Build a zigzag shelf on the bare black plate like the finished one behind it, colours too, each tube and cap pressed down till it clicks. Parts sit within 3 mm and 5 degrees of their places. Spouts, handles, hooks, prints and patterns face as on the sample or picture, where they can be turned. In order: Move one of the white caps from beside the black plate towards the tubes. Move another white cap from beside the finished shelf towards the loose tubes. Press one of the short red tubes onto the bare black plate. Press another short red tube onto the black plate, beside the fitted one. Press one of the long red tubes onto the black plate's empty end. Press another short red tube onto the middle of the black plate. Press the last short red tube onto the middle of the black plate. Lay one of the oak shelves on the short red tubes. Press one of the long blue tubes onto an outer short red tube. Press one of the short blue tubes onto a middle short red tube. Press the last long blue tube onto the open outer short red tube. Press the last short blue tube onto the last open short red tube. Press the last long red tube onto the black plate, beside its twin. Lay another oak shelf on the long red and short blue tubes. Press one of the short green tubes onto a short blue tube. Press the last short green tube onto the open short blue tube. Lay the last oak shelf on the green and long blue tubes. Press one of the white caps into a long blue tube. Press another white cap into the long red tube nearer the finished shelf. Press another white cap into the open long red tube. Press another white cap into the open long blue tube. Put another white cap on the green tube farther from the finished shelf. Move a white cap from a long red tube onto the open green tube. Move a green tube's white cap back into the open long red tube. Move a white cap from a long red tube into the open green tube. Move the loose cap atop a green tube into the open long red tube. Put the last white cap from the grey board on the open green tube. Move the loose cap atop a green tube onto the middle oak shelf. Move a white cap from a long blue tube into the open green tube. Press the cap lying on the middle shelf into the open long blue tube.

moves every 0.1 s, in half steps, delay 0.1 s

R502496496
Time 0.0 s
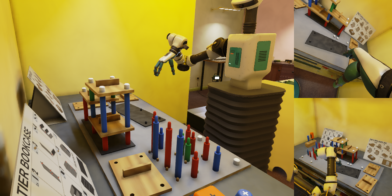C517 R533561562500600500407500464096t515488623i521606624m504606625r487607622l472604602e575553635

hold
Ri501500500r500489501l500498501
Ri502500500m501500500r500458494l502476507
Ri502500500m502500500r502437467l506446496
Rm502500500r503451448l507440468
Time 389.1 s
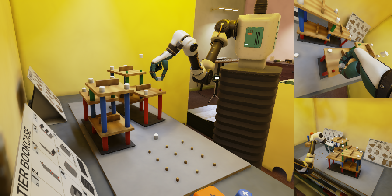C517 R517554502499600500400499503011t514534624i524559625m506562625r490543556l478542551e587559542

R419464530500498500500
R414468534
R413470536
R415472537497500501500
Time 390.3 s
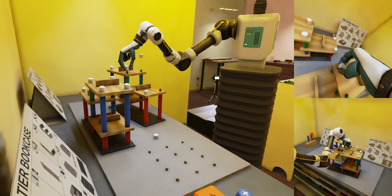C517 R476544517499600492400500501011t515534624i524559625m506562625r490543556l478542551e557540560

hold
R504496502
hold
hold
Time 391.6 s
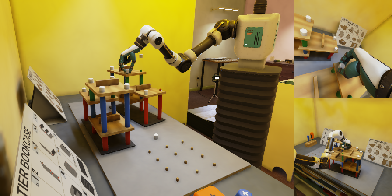C517 R476548517497600491400497502012t517533625i523560625m506561625r490543556l478542551e558542562

R504496500
hold
Rt500513496i499494498m500494497
R504498502t500504499i499498499m500498499
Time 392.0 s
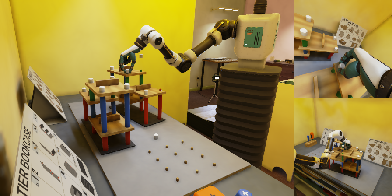C517 R477548517497600491400497502012t516533625i524560625m506561625r490543556l478542551e558543562

Rt500499500i500501500m500501500
Rt500497500i500503500m500503500
R503496499t500495500i500505500m500505500
Rt499491499i500509500m500509500r500498504l500498503
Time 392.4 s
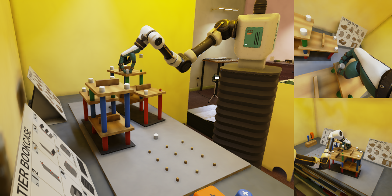C517 R477549517497600491400497502017t516531625i524562625m506564625r490543556l478542551e558543562

R503494499502500501500t499494499i500506500m500505500r500499504l500499503
R500480500511500497500t499497500r500498507l501498506
R500468500517500493500t499506500i500496500m500496500r500499507l501498507
R504470497512500495500t500505500i500496500r500499506
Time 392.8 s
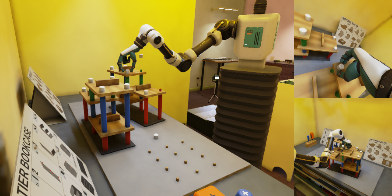C517 R476547518499600496400499502030t515524624i524569625m506570625r490541562l478540556e558542560

R507482499t500505500i500496500m500496500
Rt500504500i500496500m500496500
Ri500496500m500496500
Rt500504500i500496500m500496500
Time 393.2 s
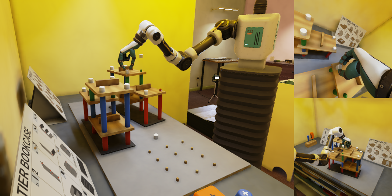C517 R477544517500600500400500502017t515531624i524563625m506564625r490540566l479539560e557539555

Rt500504500i500496500m500496500
Rt500504500i500496500m500496500
R504498500t500504500i500496500m500496500
R504502500t500504500i500496500m500496500
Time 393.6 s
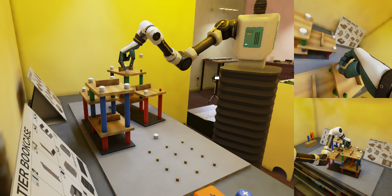C517 R477544518500600500400500502008t515535624i524558625m506559625r490540566l479539560e557539555

R504506502t500504500i500496500m500496500
R504514502t500504500i500495500m500496500
R504524500t500504500i500495500m500495500
R505532498t500505500i500501500
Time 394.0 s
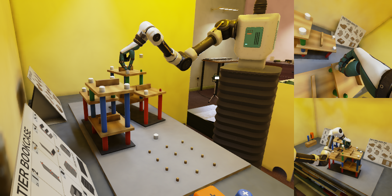C517 R476545518499600499400499502001t515538625i524554626m506555625r490540566l479539560e557539556

R506538497t500503499i499499499m500500499
R504540497503500495500t500509497i498496498m500497498r500500499l500501499
R502540496r500500498l500501498
Rr500500497
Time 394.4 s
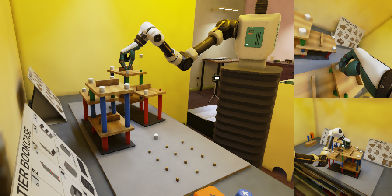C517 R477545518498600499400498503001t515540625i524555626m506556625r490540566l478539559e558540557

R502538496l501500498
R504524497t500503498i499498499m500499499r500500499l501500500
R505510496t500494500i500506500m500505500r500500502l500500501
R500500496t500488500i501512500m500510500l500500502
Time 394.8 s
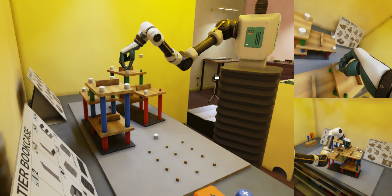C517 R477545518499600499400499503001t515540624i524555626m506557625r490540563l479540558e557540556

R499494497t500486501m500510501r500500502
R504492497t500486501i500507500
Ri499502500
Rt500499500
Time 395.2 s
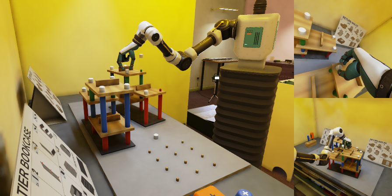C517 R476545517501600500400501502025t515526625i524567626m506567625r490540566l479539559e557539555

R504496502t500502500
R502504501
R502508501
R504506500
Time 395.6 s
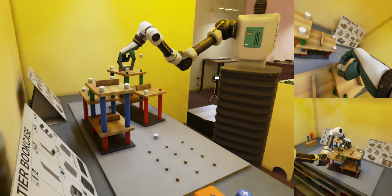C517 R476546518500600500400500502025t515527625i524567626m506567625r490540566l479539559e557539555

hold
hold
hold
R502502501
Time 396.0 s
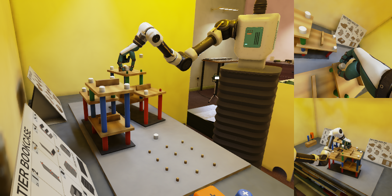C517 R476546518500600500400500502025t515527625i524567626m506567625r490540566l479539559e558539556

R502510501t500506500i500494500m500495500
R504508502
R504502500t500505500i500494500m500495500
Rt500505500i500495500m500495500
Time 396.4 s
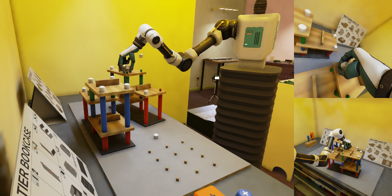C517 R476548518500600500400500502015t515532625i524561626m506562625r490540566l479539559e558540556

Rt501508498i499495499m500496499
Rt500502500i500498500m500497500
hold
Rm501500500
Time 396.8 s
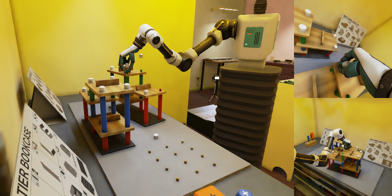C517 R476548517500600500400500502006t515536624i523557626m506558625r490540566l479539559e558540556

hold
R502492501
R504490502
hold
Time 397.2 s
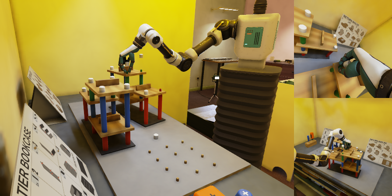C517 R476548518500600500400500502007t515535625i524558626m507558625r490540566l479539559e558540556

hold
hold
R503490499t500492500i500509500m499509501
R503484499t500489500i500512500m499511501
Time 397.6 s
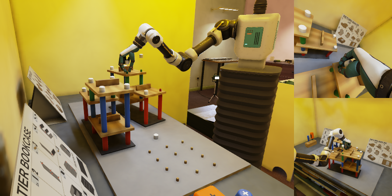C517 R476548518500600500400500502008t515535625i524558626m507559625r490540566l479539559e558540556

R504482500m500509500
R504482500
R504482502
R502482501
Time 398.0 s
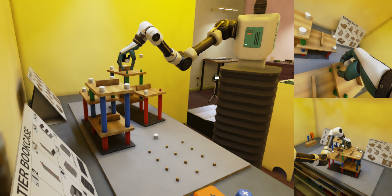C517 R476545517500600500400500502029t515525625i524569626m507569625r490540566l479539559e557539555

R503482499
R504482500
R504482500
R504480502
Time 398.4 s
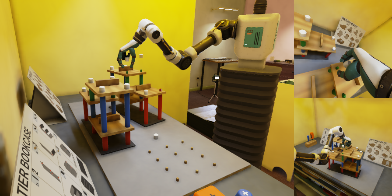C517 R476542518500600500400500503030t515524625i524569626m507569625r490540566l479539559e557537554

R504482502
R504482500
R503482499
R503482499
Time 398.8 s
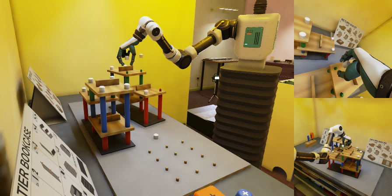C517 R476538518500600500400500502030t515524625i524569626m507569625r490540566l479539559e556536553

R504482500
R504482500
R504482502
R504482502
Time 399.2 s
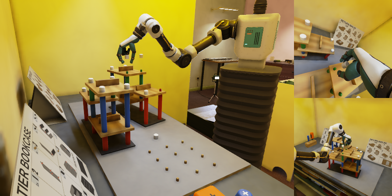C517 R476536517500600500400500502030t515524625i524570626m507569625r490540566l479539559e555534552

R504482502
R503482499
R503482499
R504482500
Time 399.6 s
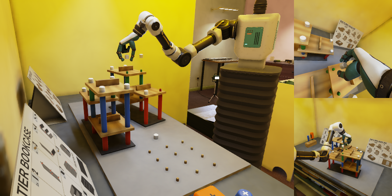C517 R476533517500600500400500502030t515524625i524569626m507569625r490540566l479539559e555533551

R504482502
R504482502
hold
hold
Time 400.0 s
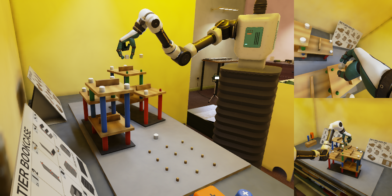C517 R476530518500600500400500502030t515524625i524569626m507569625r490540566l479539559e554531550

hold
Rt500507500i500493500m500495500
hold
Rt500507500i500493500m500495500
R504494500t500506500i500493500m500495500
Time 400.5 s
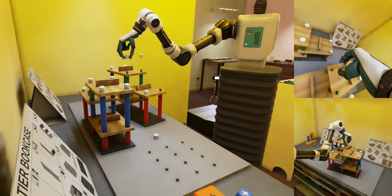C517 R476530518500600500400500502019t515530625i524563626m507565625r490540566l479539559e554531550

Rt500501500i500493500m500495500
Ri500498499m500495500
Rt501510497i499494498m499497498
Rt502524492i498490496m499493496r500500498l500500498
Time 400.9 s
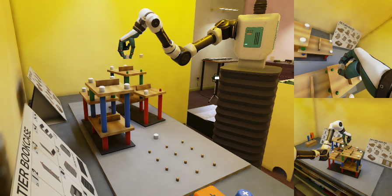C517 R476530518500600500400500502015t515530625i524560626m507560626r490540566l479539559e554531550

Rt503532487i497485494m499489494r500500497
Rr500500497l501500497
R504492500i496483493m500487494r500500497
R502488501497500501500t503532485i496482492m500486493r500500497l501501498
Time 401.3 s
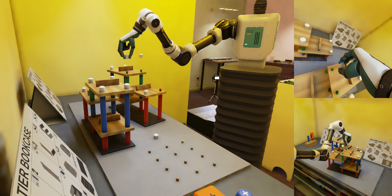C517 R476530518500600500400500503011t515534624i525560626m506561625r490540563l479540557e554531550

R503488504483500502500r500500497l500500498
R503486506474500502500i497482493r500500497l500500498
R504482505495500502500l500500498
R504480497518498500500r500501497l500501498
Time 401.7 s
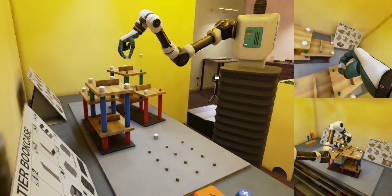C517 R476530518500599490400500503011t516534624i525559626m507561625r490540559l479540554e553532556

R506478492518498500500
R506476497509500500500
R505476503r499501499l500501499
Rt502525490i496487495m499489495r500501499
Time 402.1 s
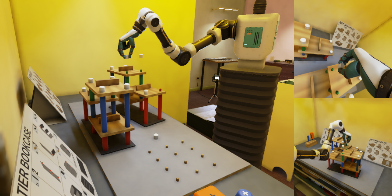C517 R476529517501600500400501503011t516534624i526559626m507561625r490541557l479541552e554530550

Rt501508498i498496499m500496499r500501500
Rt502499501i500501500m500499500r500499501l500499501
hold
hold
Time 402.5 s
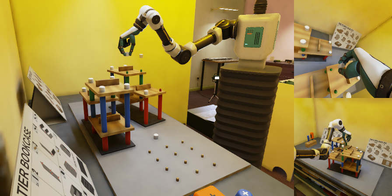C517 R477526518500600500400500503013t515532625i526560626m507562626r490541557l478541552e554529549

hold
Rt501502499i499498500
Rt501503499m500498499
hold
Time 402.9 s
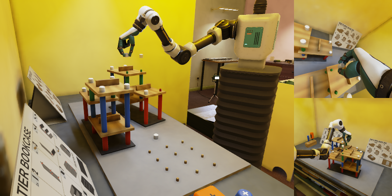C517 R476527518500600500400500502014t516532625i527560626m507562626r490541558l478541553e554529549

Rm500498499
Rt501504499i499498499m500498499
R504496500
Ri499497499m500498499
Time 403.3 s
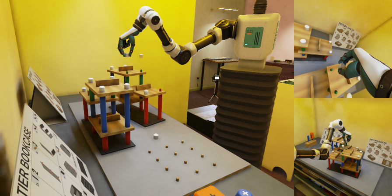C517 R476527518500600500400500503013t516532625i526560626m507561625r490541558l478541553e554529549

Rt500506498i497494498m499498499r500500508l501499507
Rt500510497i497493498m499496499r500500506l501499505
Rt501516495i497490497m499494498r500501502l501500502
Rt502522492i497487496m500490496r500500497l501500498
